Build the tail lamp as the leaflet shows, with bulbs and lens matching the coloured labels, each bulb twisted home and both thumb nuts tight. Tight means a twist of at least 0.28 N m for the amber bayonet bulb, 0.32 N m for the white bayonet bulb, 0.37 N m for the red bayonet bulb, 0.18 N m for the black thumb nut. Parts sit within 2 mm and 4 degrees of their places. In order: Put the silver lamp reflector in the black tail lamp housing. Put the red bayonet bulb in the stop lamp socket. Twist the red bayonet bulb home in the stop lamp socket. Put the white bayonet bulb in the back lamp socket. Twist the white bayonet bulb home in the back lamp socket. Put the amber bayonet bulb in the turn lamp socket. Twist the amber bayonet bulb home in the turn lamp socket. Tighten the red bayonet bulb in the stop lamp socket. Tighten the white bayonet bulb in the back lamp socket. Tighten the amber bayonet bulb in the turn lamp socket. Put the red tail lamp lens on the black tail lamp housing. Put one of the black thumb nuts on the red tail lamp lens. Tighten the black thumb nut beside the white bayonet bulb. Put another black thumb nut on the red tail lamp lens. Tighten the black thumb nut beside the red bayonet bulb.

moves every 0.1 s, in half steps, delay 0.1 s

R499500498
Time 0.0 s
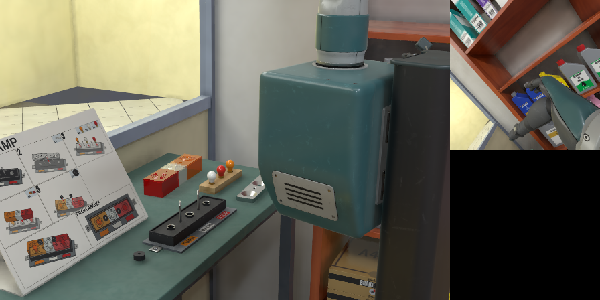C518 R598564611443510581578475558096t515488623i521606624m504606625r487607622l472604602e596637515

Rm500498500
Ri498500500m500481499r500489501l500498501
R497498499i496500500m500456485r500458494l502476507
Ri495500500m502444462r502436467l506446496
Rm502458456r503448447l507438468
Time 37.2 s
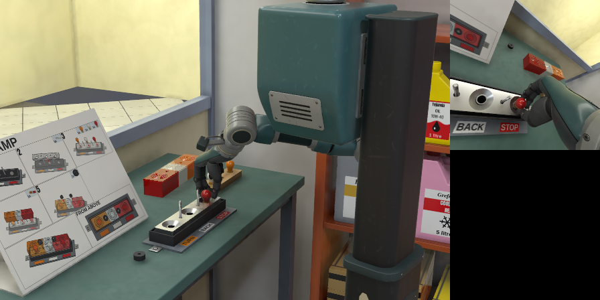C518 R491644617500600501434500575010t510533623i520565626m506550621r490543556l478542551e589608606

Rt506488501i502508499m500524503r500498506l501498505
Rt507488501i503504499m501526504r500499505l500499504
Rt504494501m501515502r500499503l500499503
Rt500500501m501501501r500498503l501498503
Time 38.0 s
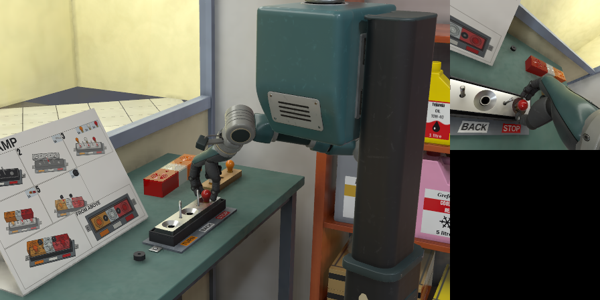C518 R489644616500600500433500574035t515522624i523572625m506572625r490539564l479538558e588607606

Rr500501501
Rr500501501l500501501
R501498497
R501498497500498500500t500501500m500499500
R501500497500466500500t500504499m500498499
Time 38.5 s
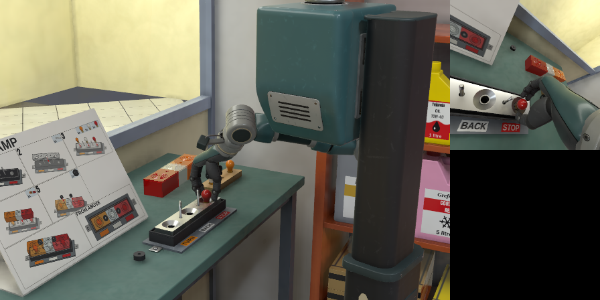C518 R490644616500600500432500574035t515522624i523571625m506572625r490540566l478539559e589607606

R501502497500426500500t500501500m500499500
R502502499500406500500t500504499i500499500m500498499
R502498499498402501500t501510498i500496500m500495499r500500498l501500498
R500496500498406501500t501518496i499492499m500492498r500500497
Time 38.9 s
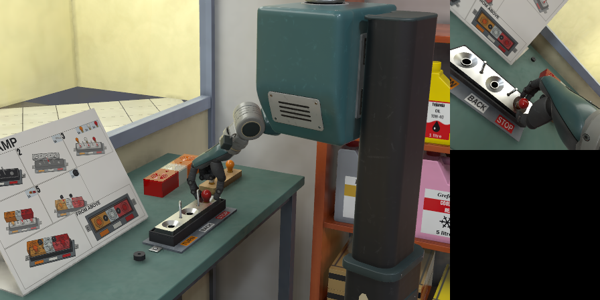C518 R490645615501600500404501528030t515525624i523571625m506570625r490540566l478539559e595597616

R500496500499414503500t500496501i500500501m500502501r500500501l500500501e490428559
R500496500497432504500t499491502r500500502l500500502
R500496500499466503500t498489502i501504501m500505502
Rt499495501i501502500m500502501
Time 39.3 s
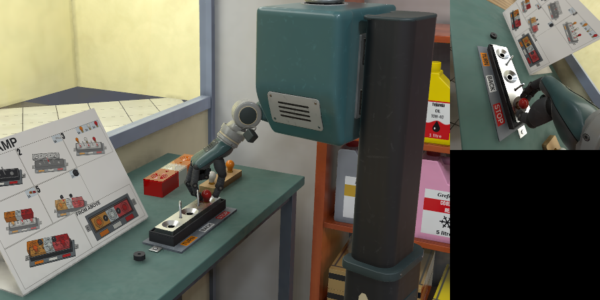C518 R490644616500600500404500473029t515525624i523569626m506570625r490540566l479539559e593583628

R501498497t500499500
hold
hold
hold
R496498497m500499499
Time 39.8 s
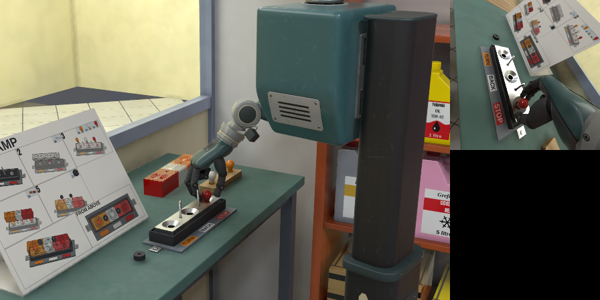C518 R490644616500600500404500472033t515523624i524571626m506571626r490540566l479539560e593583628

R495498496
hold
R498500496500498500500
hold
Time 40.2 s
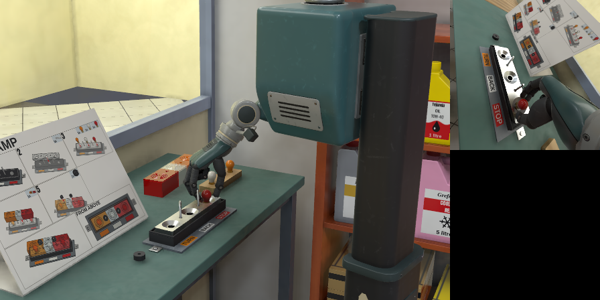C518 R490644616500600500404500472032t515523624i524571626m506570625r490540566l479539560e593583628

R501500497500500500500t500501500i500498500
R501498497t500506500i500493500m500494500
Rt500512500i500487500m500489500
Rt500512500i500488500m500489500
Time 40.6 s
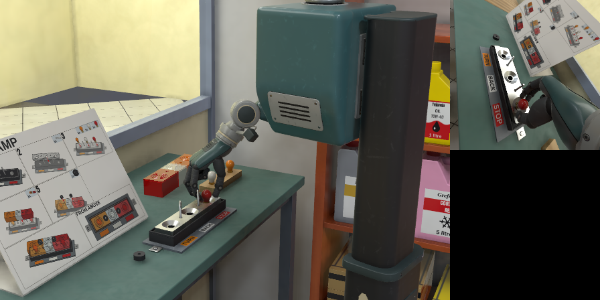C518 R490644616500600500404500472026t515526624i524567626m506567625r490540566l479539560e592583628

Rt500504500i499496500m500495500
R501500497500502500500t501509497i498494498m500497498r500500499l500500499
R501500497500504500500t503524490i497488494m499491494r500500497l500500498
R501500497500512500500t505536482i497481491m499484491l501500497
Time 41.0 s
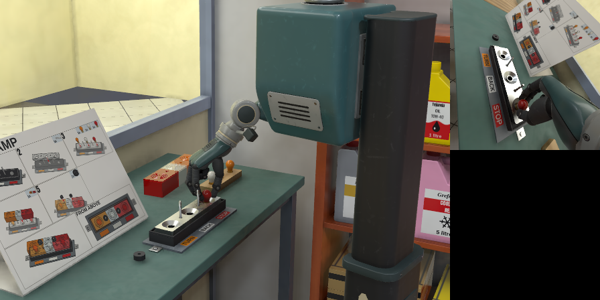C518 R489644616500600500404500473018t515530625i524562626m506563626r490540566l479539559e592583628

R501498497500524500500t505537482i497480491m499483491r500500497
R498496496500534500500i496479492m499482492r500500497l501501497
R498496496502538499500
R498496496502538499500t508535483r500500497l500500498
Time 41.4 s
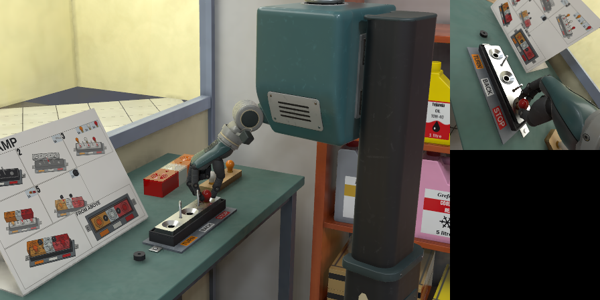C518 R490644616500600499400500492014t512533623i525561625m505562624r490540562l479540556e594585627

R499496498502540499500r500500497l500500498
R500496500501540502500
R500496500501540502500t513536482m500482491r500501497l500501498
R498494501502540499500
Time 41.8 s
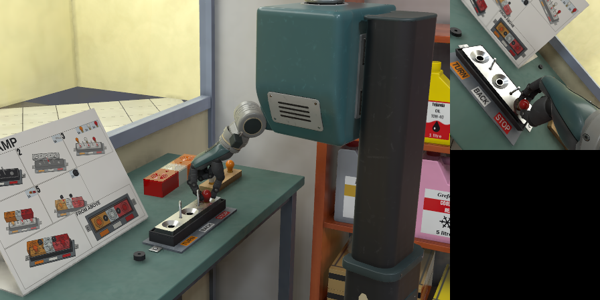C518 R490645615499600499402499520012t508533623i525559625m505562625r490540559l479540553e595590622

R498494501502540499500t516535483l500501498
R499494503502538499500
R499494503502536499500t520535483m500481491r499501499l500501499
R500492500502530499500
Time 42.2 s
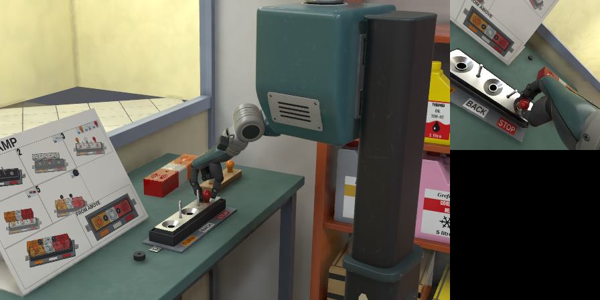C518 R490645615499600499412500547009t505535622i525557625m505561625r490541557l478541551e594597617

R500492500504520498500t522534483r500501499
R498492501504514498500i495483492r500501499
R498492501502512499500t523533482i494482491m503484491
R498492501502512499500
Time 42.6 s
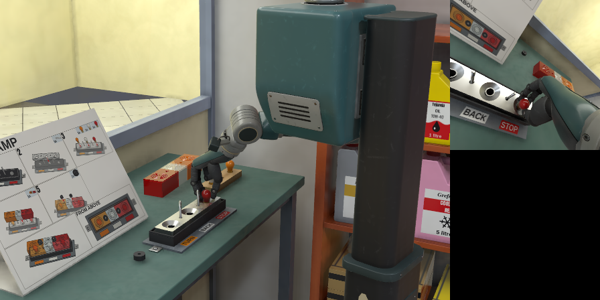C518 R490645615500600499419500558008t505536622i526558625m503559624r490542556l478542551e593601613

R497492499502512499500t524533483i495478490m502485492r500501500
R494490489500512500500i500476490m499489494
R490490485501510502500t514532483m499498500
R487492484499510503500t504531484i500479491m500500501
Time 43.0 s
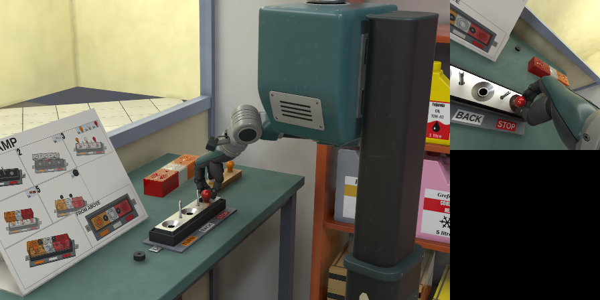C518 R492645618501600500425500566003t516537623i522562626m506546617r490543556l478542551e592602612

R486492482498508501500
R486492482498508501500t504530485i497479491
R487490484499508503500t506528487i498480492
R487490484499514503500
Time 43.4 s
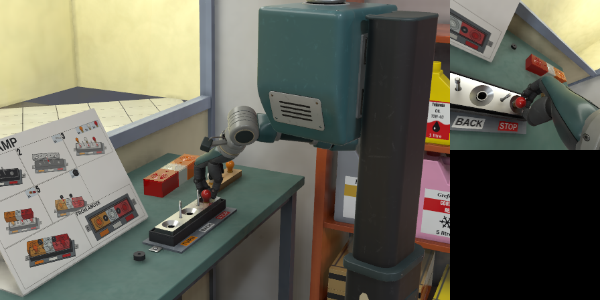C518 R491645617501600501431500572003t512537622i523562626m506548619r490543556l478542551e590605610

R487490484498522501500t507526488i498481493m500501500e478514489
R487490484498518501500t508528487i498478492m499497499
R487492484499506503500t508525489i498479493
Rm500497500
